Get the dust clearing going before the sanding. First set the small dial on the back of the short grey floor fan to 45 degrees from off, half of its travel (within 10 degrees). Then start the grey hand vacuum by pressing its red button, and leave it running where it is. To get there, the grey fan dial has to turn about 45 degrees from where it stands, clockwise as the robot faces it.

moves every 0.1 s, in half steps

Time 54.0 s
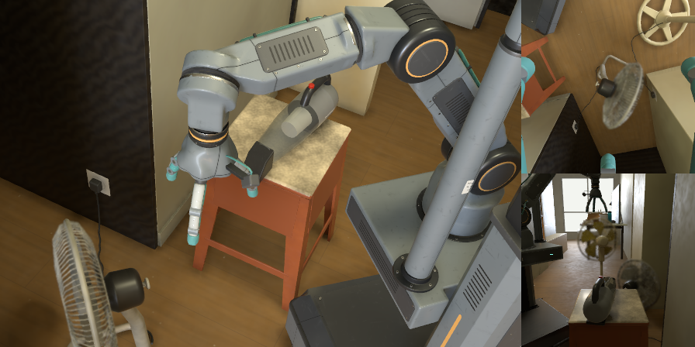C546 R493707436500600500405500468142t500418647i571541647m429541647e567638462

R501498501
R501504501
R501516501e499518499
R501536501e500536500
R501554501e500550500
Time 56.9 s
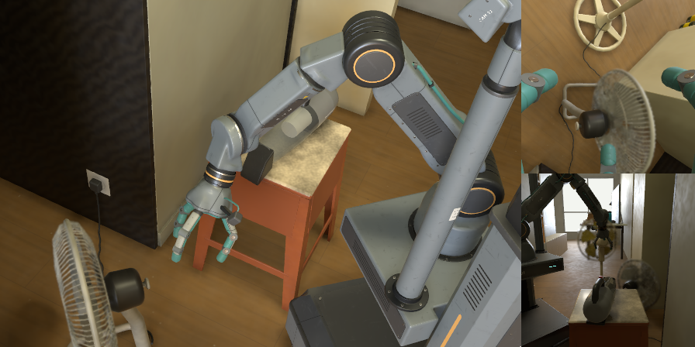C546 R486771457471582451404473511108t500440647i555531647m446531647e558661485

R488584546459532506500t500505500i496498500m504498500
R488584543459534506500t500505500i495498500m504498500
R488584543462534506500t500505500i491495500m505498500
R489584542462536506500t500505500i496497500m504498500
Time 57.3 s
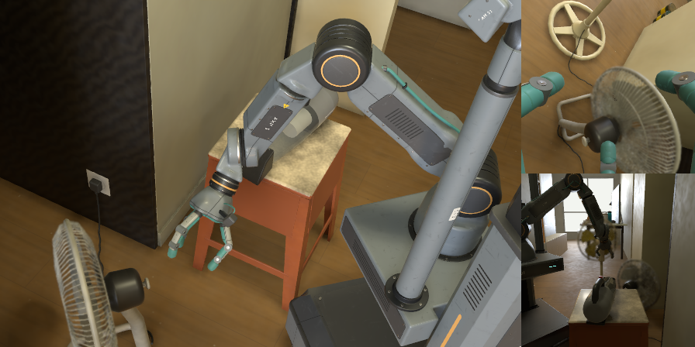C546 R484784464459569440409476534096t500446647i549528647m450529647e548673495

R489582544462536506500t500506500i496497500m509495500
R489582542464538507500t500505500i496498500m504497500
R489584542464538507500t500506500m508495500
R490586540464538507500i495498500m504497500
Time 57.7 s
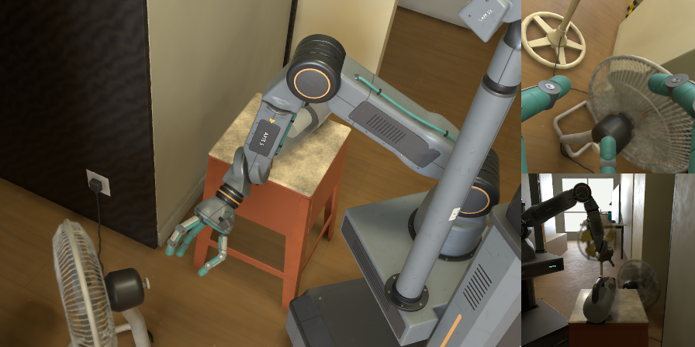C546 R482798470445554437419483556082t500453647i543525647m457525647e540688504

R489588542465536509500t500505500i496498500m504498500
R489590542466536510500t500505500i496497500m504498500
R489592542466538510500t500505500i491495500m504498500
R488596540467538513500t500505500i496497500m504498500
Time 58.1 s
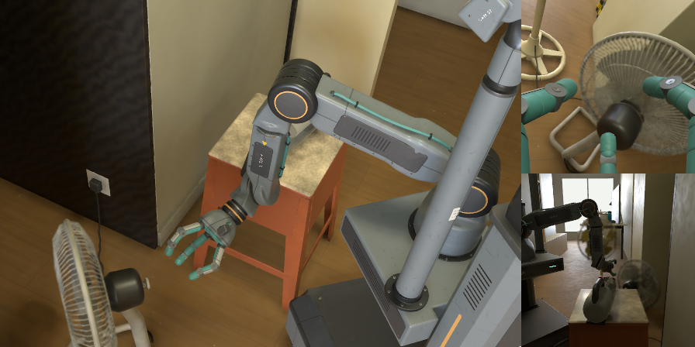C546 R479812477430539440433493574070t500459647i538522647m462522647e534709511

R486598542467538516500t500505500i496497500m504497500
R485604546467536518500i496498500m504497500
R484610547466534520500i496498500m504497500
R482614549467532521500t500507498i491495498m509495498
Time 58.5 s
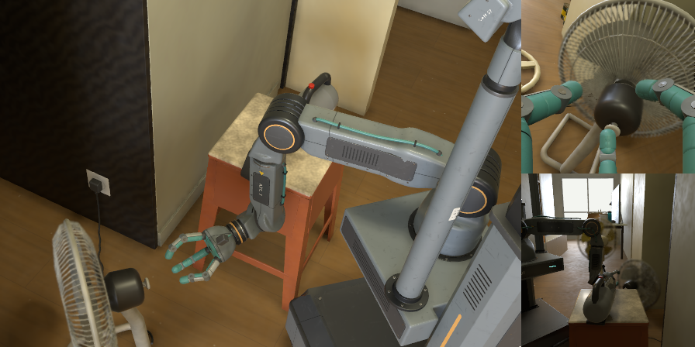C546 R476828484416522450449503586059t500464647i533519647m466519647e532736515

R481616548470530521500t500514496i483490495m517491495
R481604542474524520500t500499500i501500500m500501500
R485590535480520517500t500494502i505503502m495503502
R487566526486514512500
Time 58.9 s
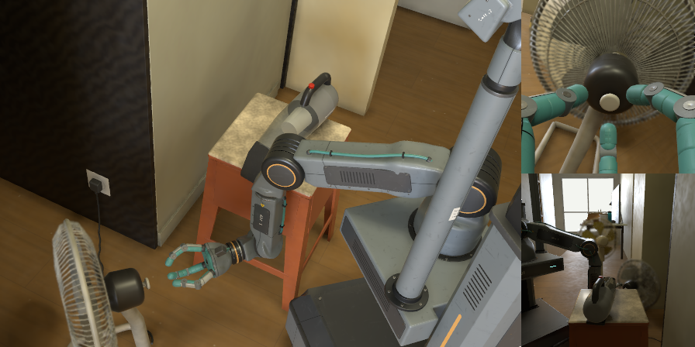C546 R472846492408505460461512591048t500467646i527516646m472516646e537764514

R489546517492508509500
R493524510
hold
hold
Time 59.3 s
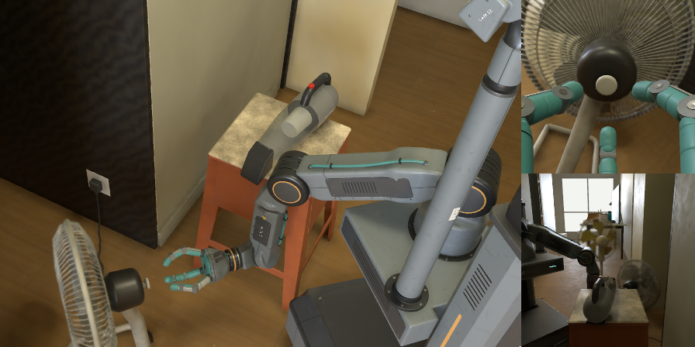C546 R471852494407500463464514592055t500464647i530517647m469518647e540774513

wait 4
R501496499
hold
hold
hold
R496498499t500501500m501500500
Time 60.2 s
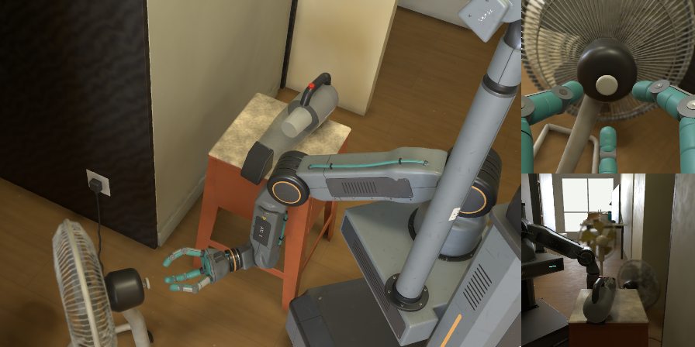C546 R471852494407500464464514592055t500464647i530518647m469518647e540773513

R489500498i499499500m501499500
R478502491t500505499i493496498m507496498
R470504489t500501500i499500500m501499500
R458504483500498500500t500506499i494496498m506496498
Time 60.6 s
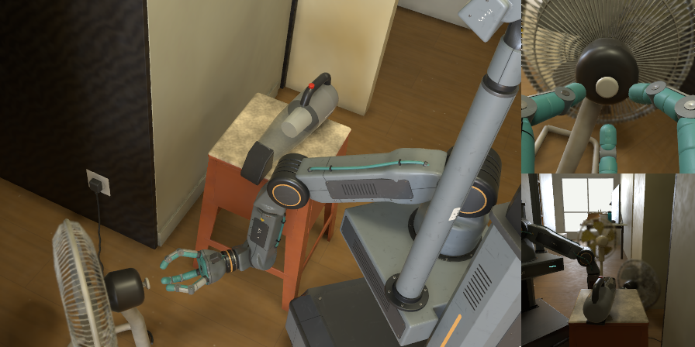C546 R468852493407500463464514592047t500467646i527515646m473516646e540775511

R452502481t500499500i501500500m499500500
R452500481t500505499i494497499m506497499
R457500482t500499500i502501501m498501501
R467498486t500504499i496498499m504498499
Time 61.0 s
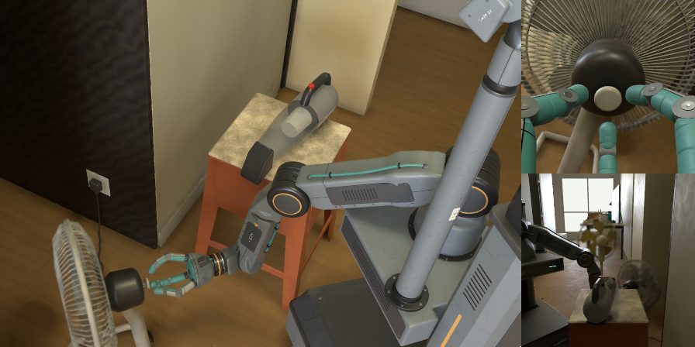C546 R460853490407500463463514592041t500470646i524514646m476514646e540777507

R474498490t500499501i502501501m498501501
R486496495500500500500
hold
hold
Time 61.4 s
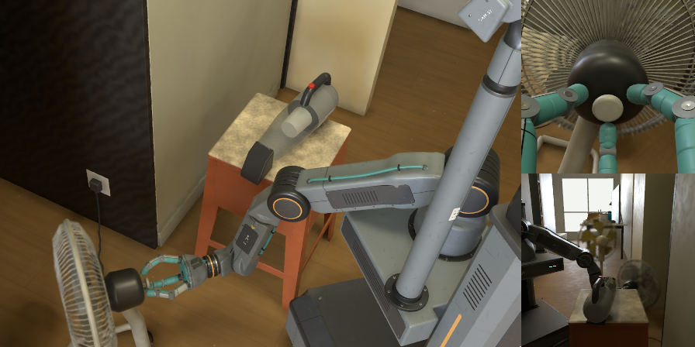C546 R457853489407500463463514592044t500470647i525515646m474515646e540778505

R500498500t500506500i495497500m505497500
Rt500503500i498499500m502499500
Rt500507498i492495497m508495497
Rt500505500i496498500m504498500
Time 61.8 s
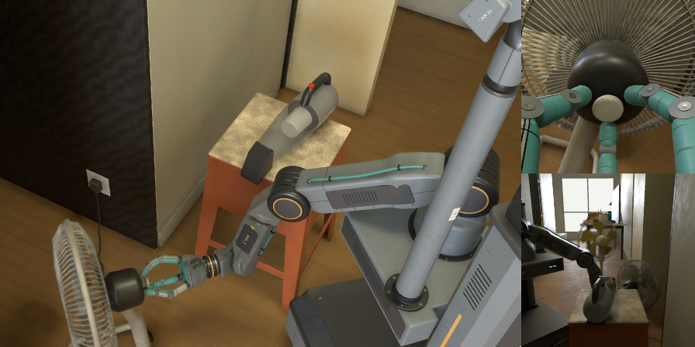C546 R457853489407500462463514592036t500474646i522513646m478513646e540778505

hold
Rt500503501i498499502m502499502
Rt500504500i497498500m503498500
Rt500505498i494497497m506497497
Rt500510495i487493493m512493493
